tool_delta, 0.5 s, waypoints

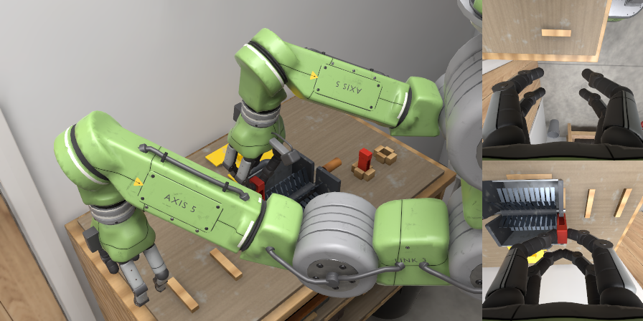R -17 634 659, -13 98 11, -76 -3 -65, 7, tips 18 -12 145, 18 11 146, -18 4 144, -18 -4 144. L -193 642 462, 0 100 1, 64 1 -77, 58, tips 18 37 147, 18 -37 146, -18 -37 147, -18 37 147. Base. Camera 812, -4 67 74, 100 5 0

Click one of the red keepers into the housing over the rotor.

R507499539501500500493t500538472i500448453m500454455r500546455 L499501500501500500499t500499500i500499500m500500500r500499501 B500500500
